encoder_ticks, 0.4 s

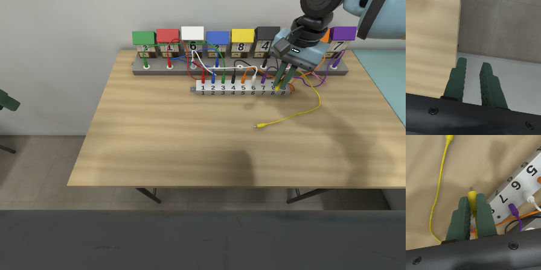R joints 141 35 -114 86 108 -78 84, 580 -218 101, -4 2 -100, 61 79 -1, 10. L joints 152 78 -104 119 99 -96 37, 432 393 185, 8 0 -100, 8 100 0, 20. Torso joints 302. Base. Head 0 60. Camera 212 0 445, 50 0 -87, 0 -100 0
3650,2449,752,3031,3272,1159,3000,10,3782,2935,864,3403,3177,957,2464,20,302,0,0,2048,2049,2734

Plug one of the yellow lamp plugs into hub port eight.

3686,2450,715,3105,3136,1215,2970,0,3783,2935,865,3403,3178,957,2464,20,302,0,0,2048,2047,2733
